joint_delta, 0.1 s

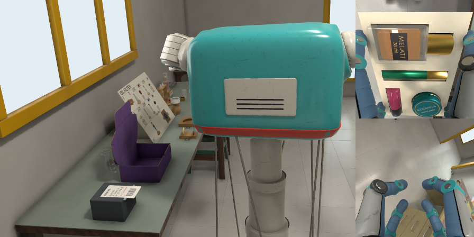R joints 32 49 -10 123 43 -86 109, 523 -301 350, 74 15 -66, 32 -94 14, 36, tips 0 -24 123, 25 0 123, 0 25 123, -25 0 123. L joints 69 35 -60 79 75 -93 11, 523 158 215, 2 -1 -100, -73 68 -2, 126, tips 0 85 116, 85 0 115, 0 -85 116, -84 0 116. Torso joints 560. Base. Camera -1174 -135 685, 89 32 -31, 31 -95 -8

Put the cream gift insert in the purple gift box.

R499500501500500501500501t500500500i500500500m500500500r500500500 L501501501502501498501500t501494503i491500505m501515507r512500506 B541500500
